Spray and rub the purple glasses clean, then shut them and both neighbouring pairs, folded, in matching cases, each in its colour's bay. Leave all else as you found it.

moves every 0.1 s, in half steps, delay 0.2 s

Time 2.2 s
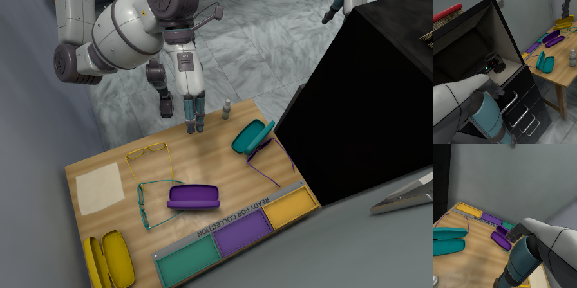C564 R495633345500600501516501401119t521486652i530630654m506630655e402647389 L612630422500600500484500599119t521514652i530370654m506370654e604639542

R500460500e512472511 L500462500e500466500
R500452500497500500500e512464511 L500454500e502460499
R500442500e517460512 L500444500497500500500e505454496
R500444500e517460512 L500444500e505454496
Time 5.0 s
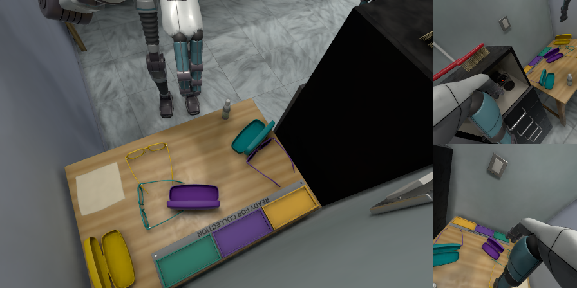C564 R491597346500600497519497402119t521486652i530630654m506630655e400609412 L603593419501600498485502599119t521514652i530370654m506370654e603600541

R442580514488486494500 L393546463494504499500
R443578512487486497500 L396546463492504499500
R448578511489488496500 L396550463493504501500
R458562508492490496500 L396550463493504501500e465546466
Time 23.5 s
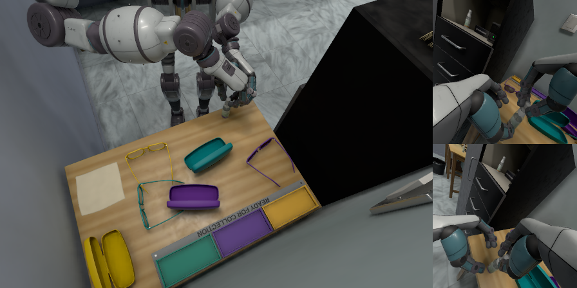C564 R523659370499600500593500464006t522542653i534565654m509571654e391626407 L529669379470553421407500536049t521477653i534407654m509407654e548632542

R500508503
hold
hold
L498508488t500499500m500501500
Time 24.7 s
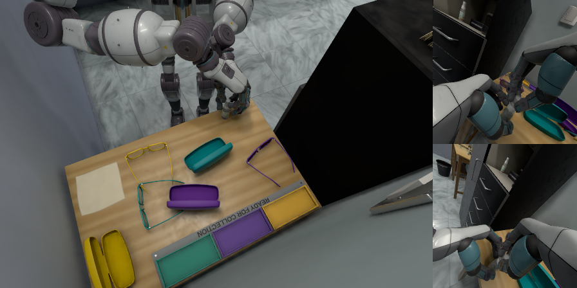C564 R523660370500600500593500464006t522542653i534565654m509571654e390625406 L526673370470553421407500536032t522469653i533415654m509417654e551637532

Lt500496500i500504500m500505500
Lt500496500i500504500m500505500
Lt500502500i500504500m500505500
Lt500502500i500504500m500500499
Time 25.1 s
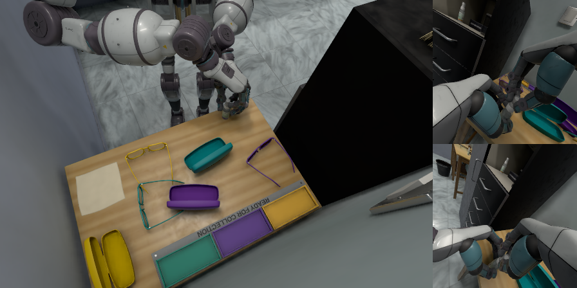C564 R523660370500600500593500464006t522542653i534565654m509571654e390625407 L526673370470553421407500536025t522466653i533420654m509422655e551637532

Li500504500m500499499
Li500504500
R500492500 Lt500498500i500499500
R500482500 Lt500491498i499502499m499504499
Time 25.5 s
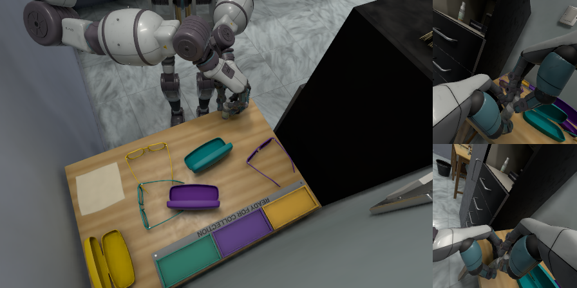C564 R523660370500600500593500464006t522542653i534565654m509571654e390625407 L526673370470553421407500536024t521468653i534424655m509422654e551637532

R502472499 Lt501485497i499505498m499507498
R502470499 Lt501482495i499508497m499508497
R500462500 Lt500484496
R498460501 Li499509498m500508498
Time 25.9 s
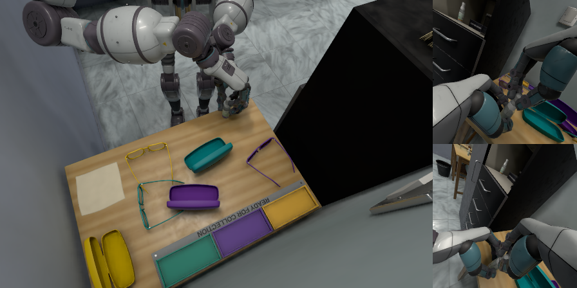C564 R523655370500600500593500464006t522542653i534565654m509572655e391624405 L526673370470553421407500536020t523464653i533424654m509424654e551637532

R500476500 Lm500508497
Lt500484496
R500500500
Ri498495498m499490495
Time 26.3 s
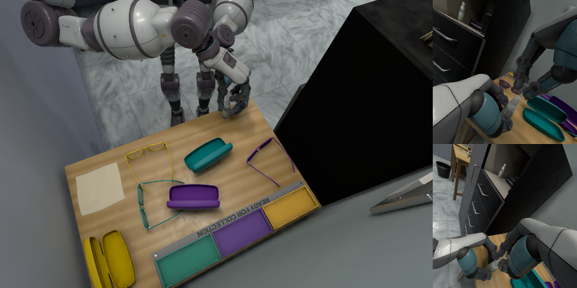C564 R523650370500600500593500464006t522542653i534565653m509572655e391623403 L526673370470553421407500536020t522465653i534425655m509424654e551637532

R500500500 Lt500488497i499506498m500506498
L501500502t500496499i500502499m500502499
Lt500501500i500499500m500499500
hold
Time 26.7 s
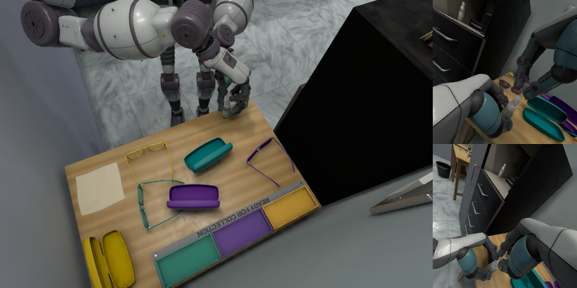C564 R523650370500600500593500464006t522542653i533565654m509571654e391623403 L526673370470553421407500536021t522465653i534425654m509424654e551637532

Li500499500m500499500
Lt500501500i500499500
Lt500503500i500497500m500497500
Lt500507500i500492500m500492500
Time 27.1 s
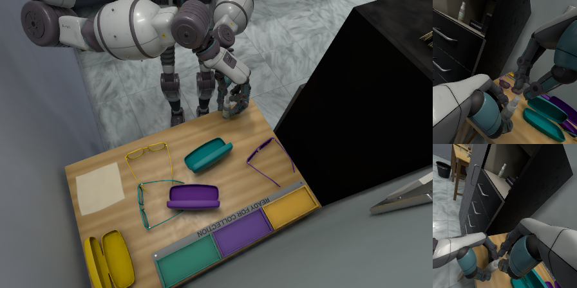C564 R523650370500600500593500464006t522542653i533565654m509571654e391623403 L526673370470553421407500536024t521467653i534423655m509422655e551637532

L500500503t500509500i500488500m500489500
L503500510t500510500i500487500m500488500
L508498519t500505500i500492500
L511494527
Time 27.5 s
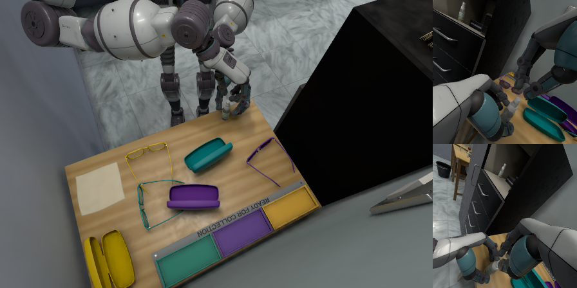C564 R523650370500600500593500464006t522542653i533565654m509571654e391623403 L526673372470553421407500536048t521477653i534409655m509409655e552637533

L512490531t500499500
L512484531e515482529
L511478527e519482526
L505486516e512488518
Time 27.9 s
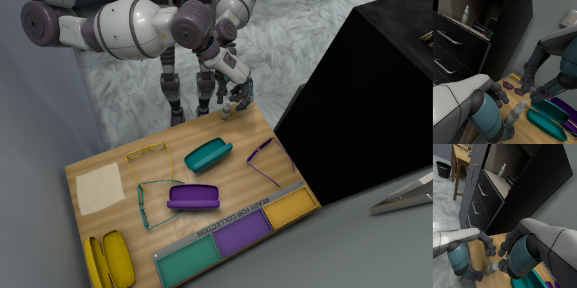C564 R523650370500600500593500464006t522542653i533565654m509571654e391623403 L528671377470553421407500536050t521477653i534407655m509407655e554633539

Rt500516495i499495498
hold
hold
R489492480496504498500 L502472496503502495500t500498500i500502500m500502500
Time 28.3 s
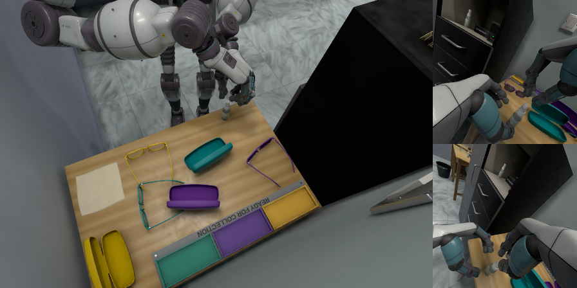C564 R523650370500600500593500464006t521542653i533565654m509571654e391623403 L529669379470553421407500536050t521477653i534407655m509407655e555632541

R476482460492510493500 L507442489510504490500t500495500i500505500m500505500e538504477
R461472436490516488500 L515414470519508479500t500495500i500505500m500505500e561516438
R452470421489522486500 L522406451529512469500t500496500i500505500m500505500e569528398
R447464409485526484500 L527416432535514461500t500496500i500504500m500505500e566538362
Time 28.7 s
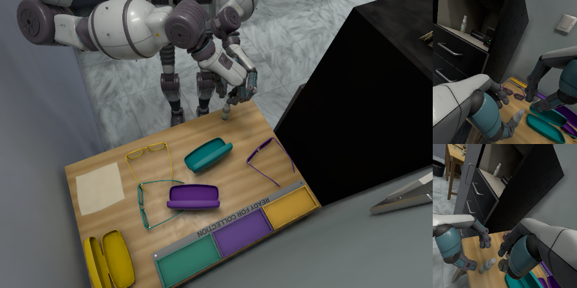C564 R519647363504600496591494458006t521542653i533565654m509571654e386622404 L531659377472561426408505539042t521473653i534411655m509411655e562633535

R446464407485526484500 L534440421539516459500t500496500i500503500e558534340
R447470412485526484500 L538470413540516457500e549528332
R451468416485524484500 L541490408537516457500t501491498i499506499m500505498e543516334
R460476435487518487500 L543518404539516459500t500501500i500501500m500501500e535504346
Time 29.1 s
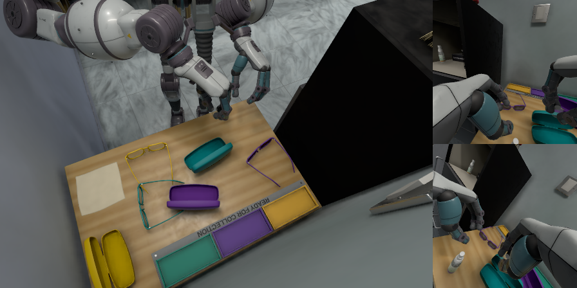C564 R507638341515597482578477442006t521542653i533565654m509571654e377620408 L539647360489586451418520553032t521468653i534416655m509416654e574640503

R471480451491514492500 L546536401535516461500t500501500i500499500m500499500e528494359
R486488473 L543556406531514465500e518490385
L537574421526510471500e509490413
L528566442518508481500
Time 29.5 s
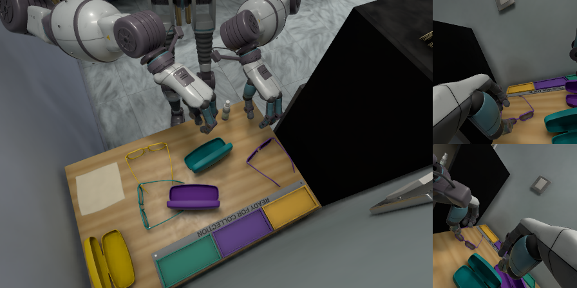C564 R502635332518596477572471437006t521542653i533565654m509571654e374620410 L548655343508596472429525566031t522468653i534416654m509416654e580639474

L518552462510506487500
R500500503499500498500 L507532484505502493500
hold
hold
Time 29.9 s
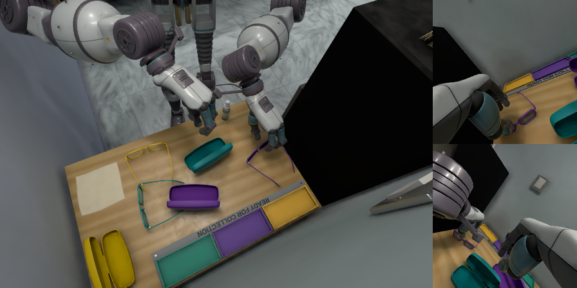C564 R502635332518595476572470437006t521542653i533565654m509571654e374620410 L553666334518597482435526571031t522468653i534416654m509416654e580638465

hold
R501502502
hold
hold
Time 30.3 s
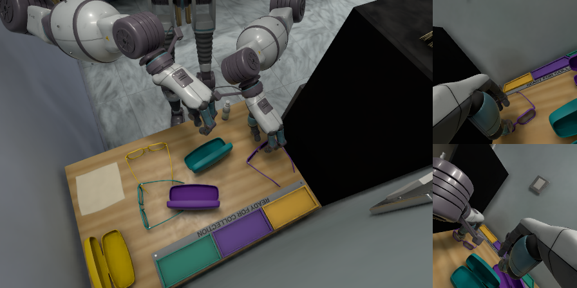C564 R502635332518595475572470437006t521542653i533565654m509571654e374620411 L553666334518597481435526571031t522468653i534416654m509416654e580638465

hold
L496516498t500498500i500503500m500503500
L493530495t500496500i500504500m500504500
L493538495i500504500m500504500
L497536497t500497500i500505500m500504500e499502506
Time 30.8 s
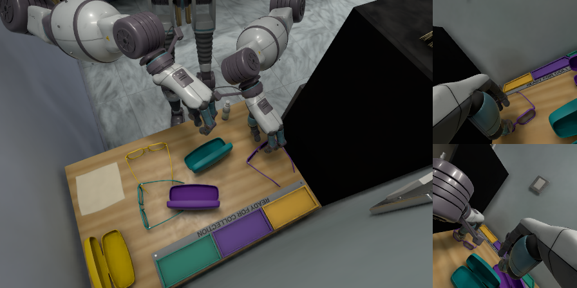C564 R502635332518595475572470437006t521542653i533565654m509571654e374620411 L552669334518597481434526571027t522466653i534419654m509419654e579639465

L498534501498500501500t500497500i500504500m500504500
R500500500 L500530500i500505500m500504500
L500518500t500497500i500505500m500504500
Lt499497500i500505500m500504500
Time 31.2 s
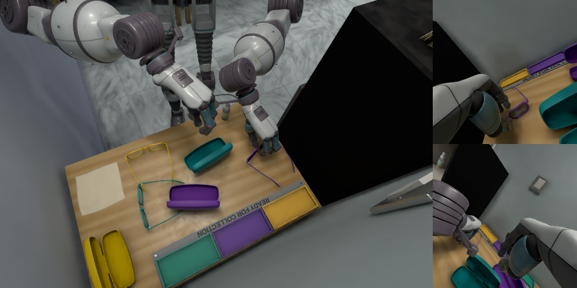C564 R502635332518595475572470437006t521542653i533565654m509571654e374620411 L552675333517597481434526571019t522462653i534423655m509423654e578639466

Lt499497500i500505500m500504500
Rt499515495i499496498 Lt500497500i500505500m500504500
Lt500497500i500505500m500505500
Lt500497500i500505500m500505500
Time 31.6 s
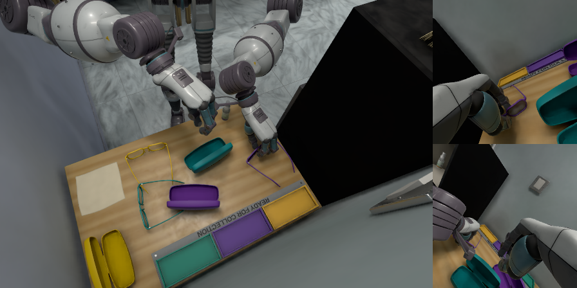C564 R502635332518595475572470437006t521542653i533565653m509571654e374620411 L552677333517597481434526571009t521459653i534430655m509429654e578640466

Lt500496500i500504500m500505500
Lt500496500i500501499m500504500
Lt501491497i499505498m499503498
Lt502481493i497510496m499507495
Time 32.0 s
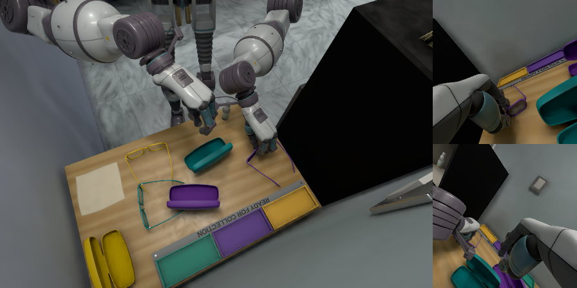C564 R502635332518595475572470437006t521542653i533565653m509571654e374620411 L552677333517597481434526571002t521456653i534434655m509434655e578640466

Lt503477491i497512495m499510494
Li497512495
L500498500t503477491i497513495m499510495
L500480500t503476491
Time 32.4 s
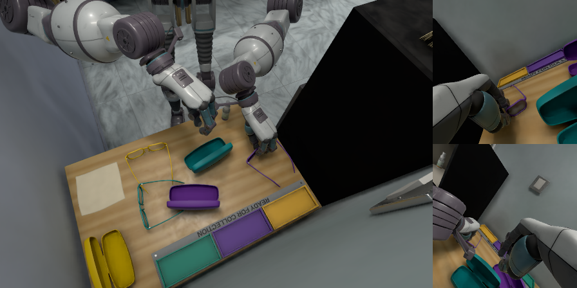C564 R502635332518595475572470437006t521542653i533565653m509571654e374620411 L552677333517597481434526571000t522454652i534435654m509435653e578640466

L500458500m499510495
L498440501498502504500t503475490e515492493
R503502503 L494438505498506510500t503475490i496513494m499511495
R512508518500496500500 L490456510492512525500t503475490i496514494
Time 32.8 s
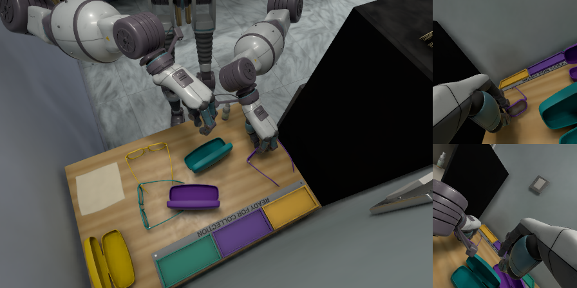C564 R502635332518595475572470437006t521542653i533565653m509571654e374620411 L551669334516597480435526571000t521453652i534436655m509435653e579639466

R525516537500490497500 L484478518486516537500m498512494
R539526561502482496500 L483490524484518544500
R549532576501476494500 L482488522482520545500e548480569
R554538583501474494500 L482490519482520548500e551474567
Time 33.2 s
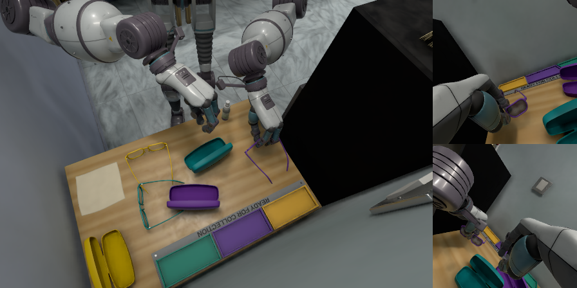C564 R505637337521595477574469440006t521542653i533565653m509571654e374622413 L548663336496596473437519575000t521453652i533436655m510435654e586637475

R555540584501474492500 L481492518482520548500e547472565
R554538583501474492500 L483492517481518546500e545470559
R551538579502476493500 L484494518484518544500e545468549
R541530564502480496500 L487496516488514536500e538472534
